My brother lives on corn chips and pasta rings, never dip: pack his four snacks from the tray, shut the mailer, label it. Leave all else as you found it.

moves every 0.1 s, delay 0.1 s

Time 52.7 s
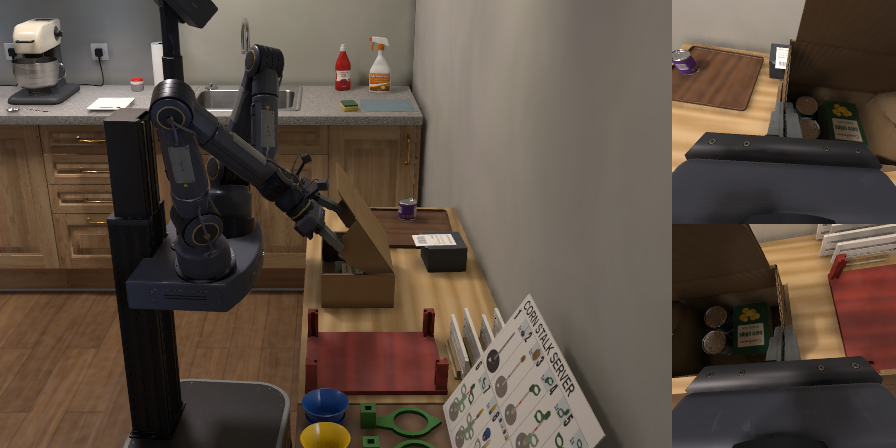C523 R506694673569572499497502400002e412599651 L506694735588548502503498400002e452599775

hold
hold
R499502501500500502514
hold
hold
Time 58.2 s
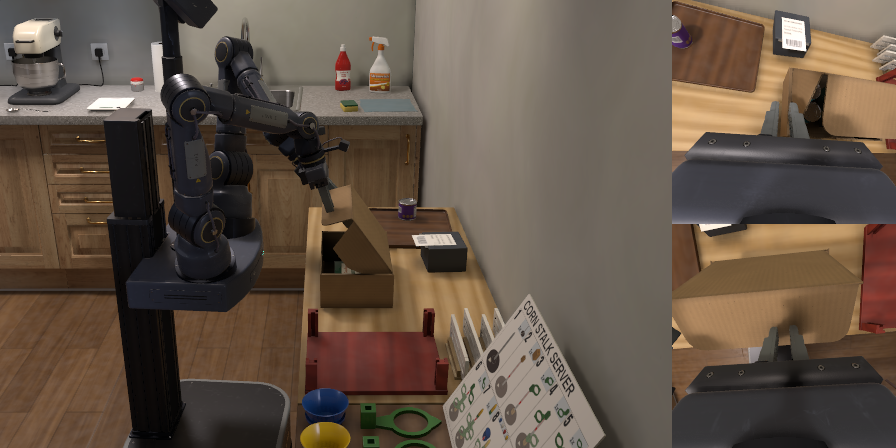C523 R499678697531595500500500400016e418597657 L503684747566574486497484401014e427599808

L522491498493505517500
L525493492492506517500
L527494489492506517500
L528494486493505517500
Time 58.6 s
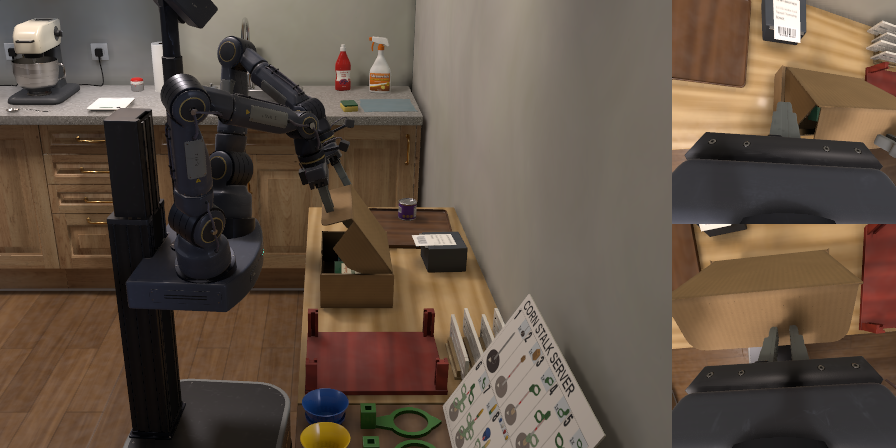C523 R499678697531595500500500400016e418597657 L513680746544586473496472404000e429598807

L527494483493505517500
L525496475492505517500
L523498467492505516500
L518503458493505514500
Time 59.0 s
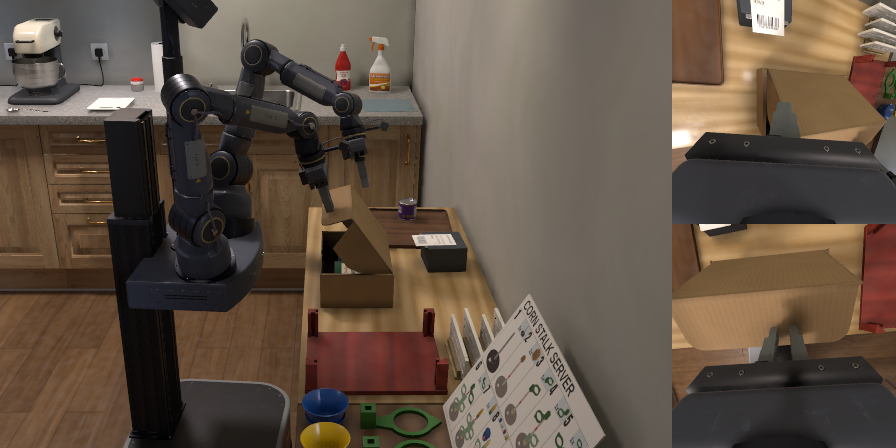C523 R499678697530595500500500400016e418597657 L525678737519590461497461408000e447599799

L512506451494504512500
L503509452496503509500
L495510459497502506500
L488510476498501503500
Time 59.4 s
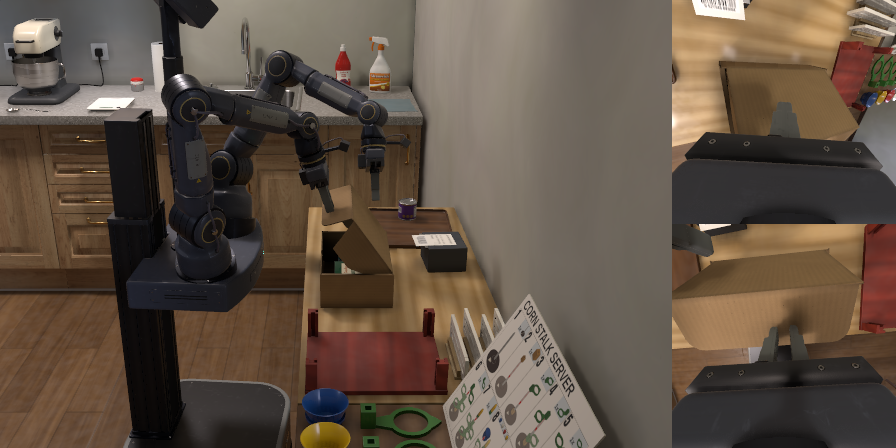C523 R499678697530595500500500400016e418597657 L529681718502589455499455411000e465605789

L483509491
R499506499500500498500 L483508499
R497513499500500497500 L489505501
R497519499500500497500 L493504500
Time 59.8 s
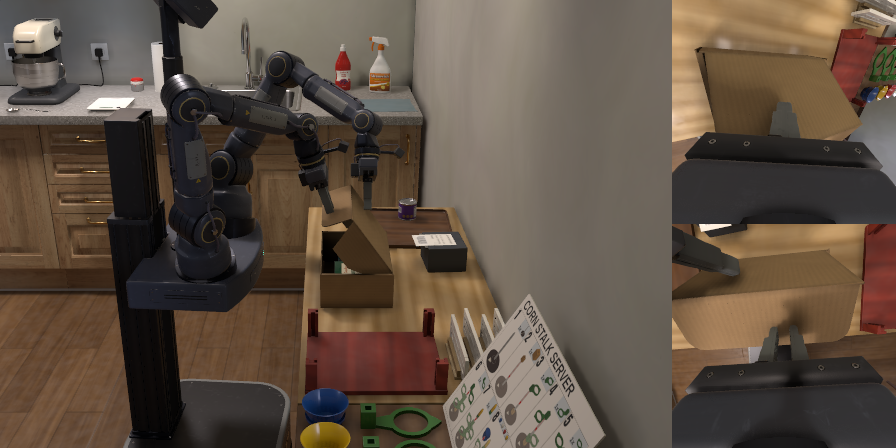C523 R498680697532595500500500400015e418597657 L523685713500588453500453412000e466606787

R498520500500500497500 L493505500
R499520500499500496500 L492505500
R500520500499500496500 L492505501
R501520500500500496500 L492506501
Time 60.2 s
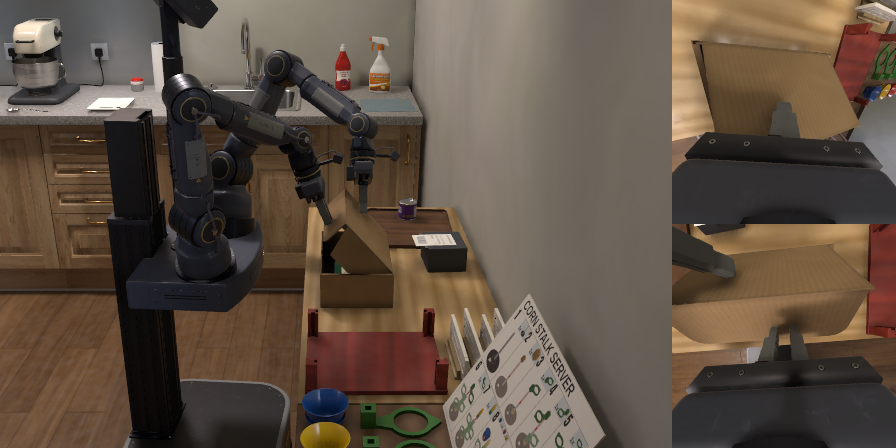C523 R498688697537593500500500400016e419597657 L520687713500588453500453412000e465605787

R502520500500500496500 L492507500
R501520499500500497500 L491508500
R499520499500500497500 L490509500
R497519500e507497513 L489512500
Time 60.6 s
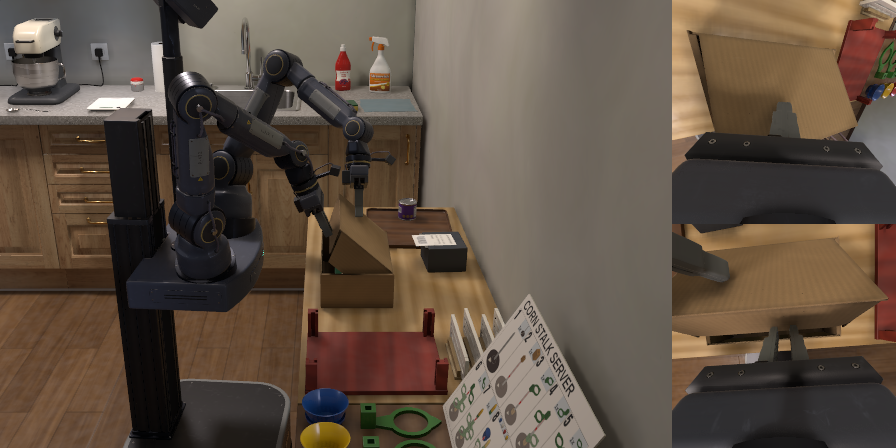C523 R498696697541591500500500400016e422596660 L517690713501588453500453412000e464605788

R495518501 L489513500
R495517500 L491513500
R494517499 L491513500500500501500
R491512499 L492514500
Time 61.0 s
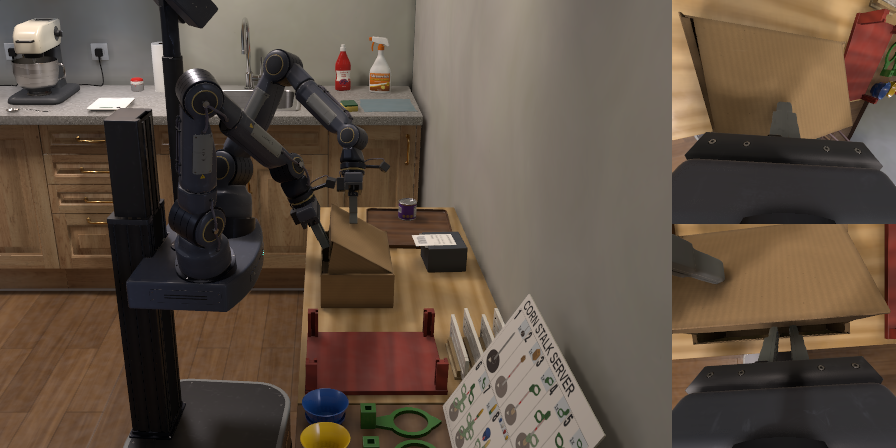C523 R495704697542591500500500400016e425596665 L514696713501588453500453412000e464605788

R488504499 L492515500
R486497497 L493516500
R486492494 L494517500
R485491492 L495518500
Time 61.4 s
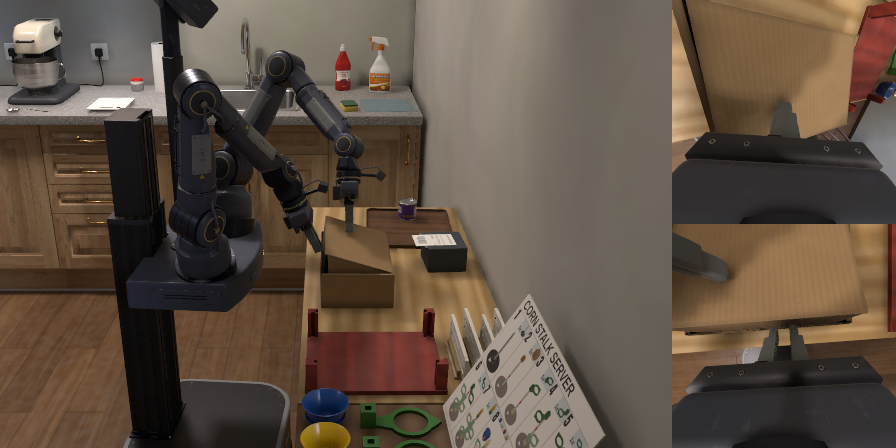C523 R490706696542591500500500400016e423596664 L511702713500588453500453412000e466605787

R486491493 L496519500
R487490493 L497520501
R488490493 L498519501
R492494495 L499513501
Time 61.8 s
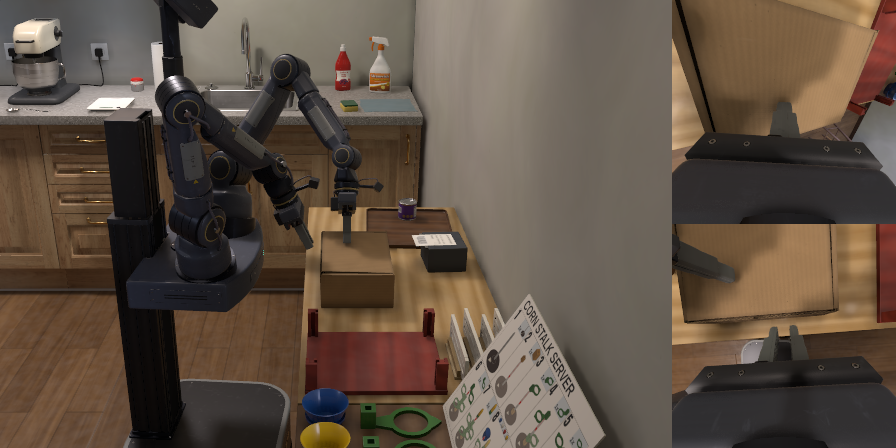C523 R485702693542591500500500400016e415598654 L510710713500588453500453412000e470608786

hold
hold
hold
hold
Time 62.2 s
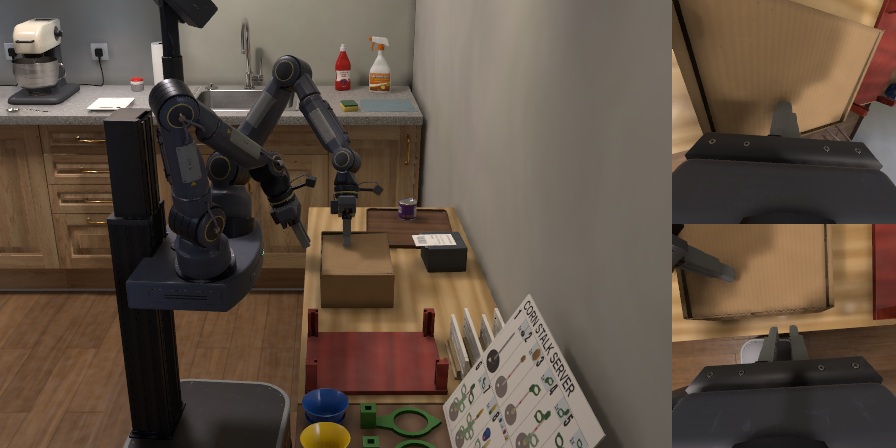C523 R484701692542591500500500400016e413599651 L510711713500588453500453412000e471609786

hold
L504492505498499500500
L510481511495498499532
L519477519489497498500
R500499501500500500484 L526481526485497498500
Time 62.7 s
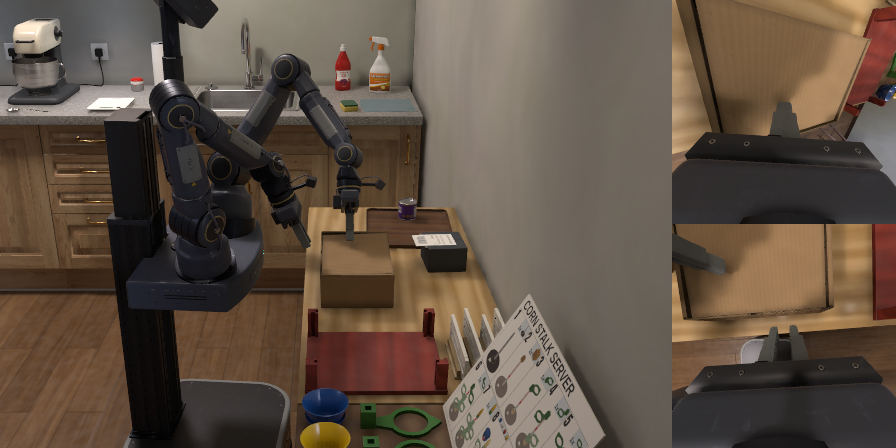C523 R484701692542591500500500400016e413599651 L513707716502585448501448415000e470608790

R510498501500500504500 L531487530482496498500
R521497500500500509500 L532490530482496498500
R527497500500500512500 L532494531482495498500
R528497500500500512500 L532497530482495498500
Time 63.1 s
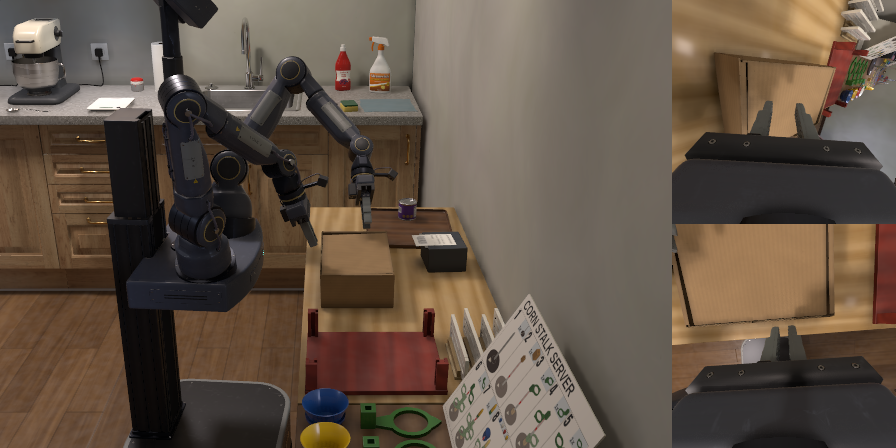C523 R490700692534594500500500400004e417597656 L526702728507570429504428430032e471614807

R528497500500500512500 L531501527481496498500
R528497500500500512500 L530504525482496497500
R529497500500500512500 L531509525482495497500
R527497500500500512500 L531513522482495497500
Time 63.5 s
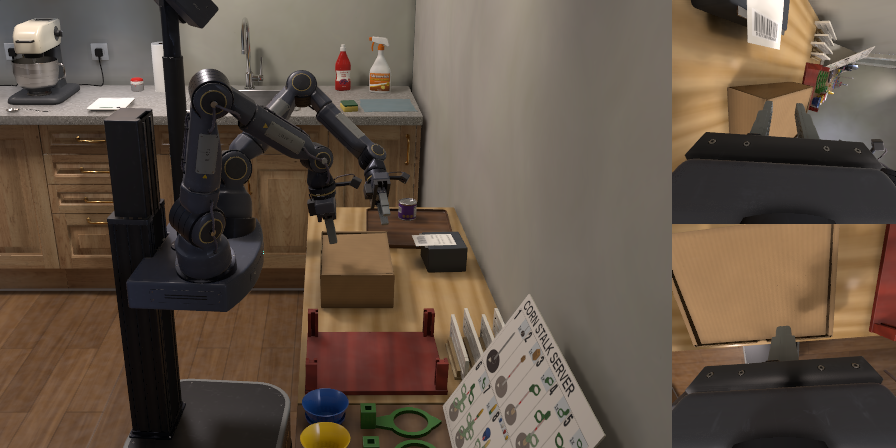C523 R502699692516599500500500400000e430596667 L540703740515548414505413452032e476627823

R526496499499500511500 L531518521481496498500e518553523
R523497499500500510500 L529519518483496498500e516553517
R514498499500500506500 L524519512486496498500e514548511
L518517505490497498500e511538505
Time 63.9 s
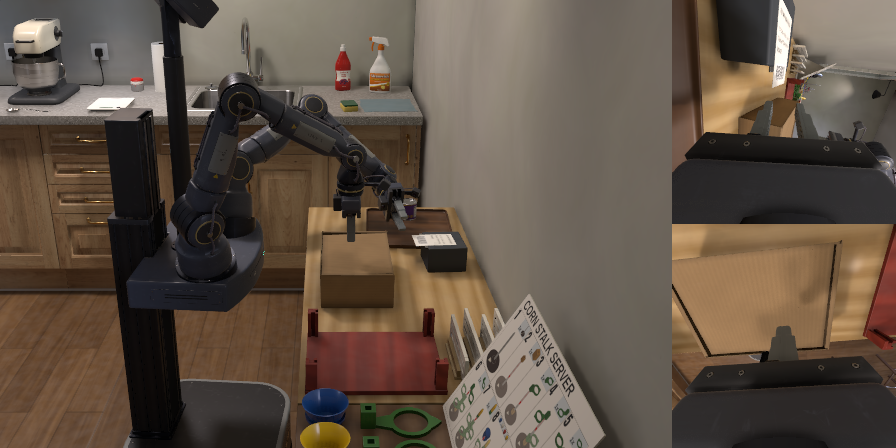C523 R513698692500600500500500400000e445599674 L553710749521524405505403476032e483649833

L509510501e507524502
Le502509501
hold
L499499499500500500500
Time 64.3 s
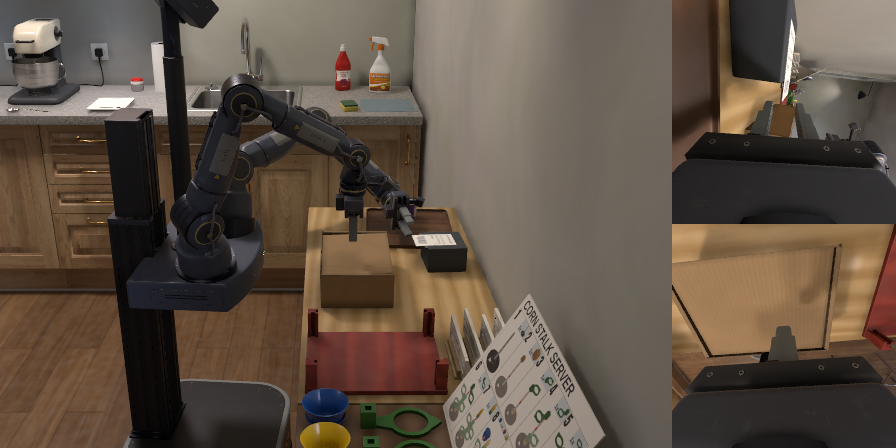C523 R513698692500600500500500400000e447600675 L557714749523518404504402483032e485659835

hold
hold
hold
R499500498
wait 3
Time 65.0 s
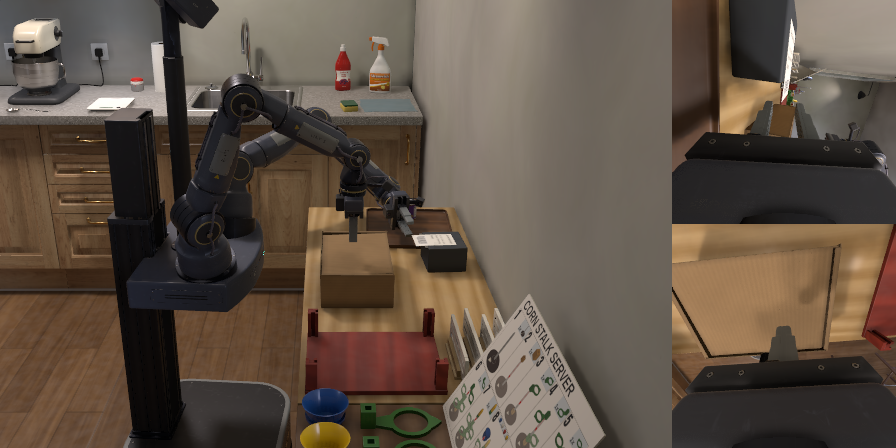C523 R513698691500600500500500400000e447600675 L557714749523518404504402483032e485659835

R499499500 L501501491
L503502483
L504503479
L504503481
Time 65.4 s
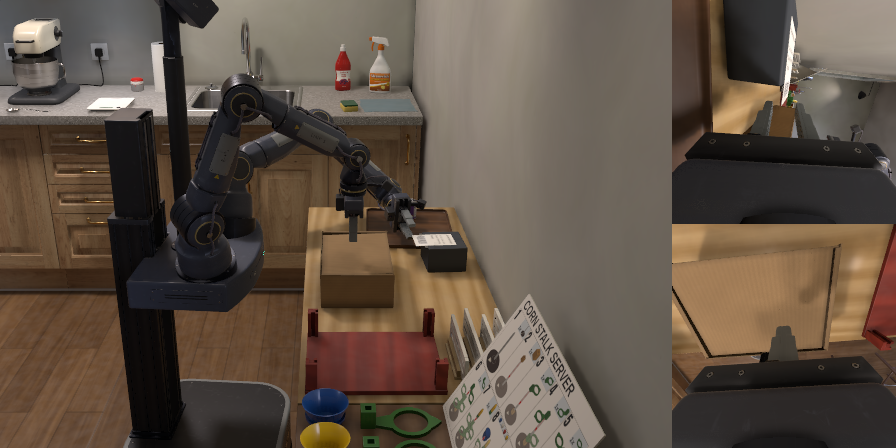C523 R513698692500600500500500400000e447600675 L558715745523518404504402483032e487660833

L504502482
L503502483
L501501489
L500500496
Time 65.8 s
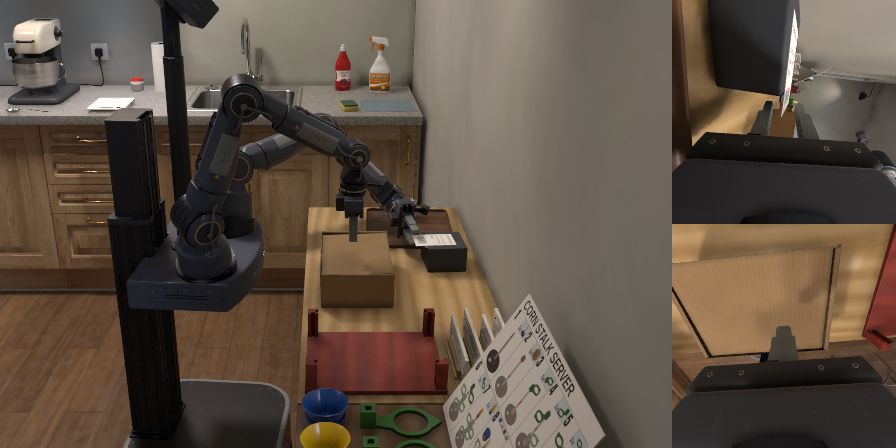C523 R513698692500600500500500400000e447600675 L559716738523518404504402483032e490663830

hold
L499499500500499500468
hold
hold
hold
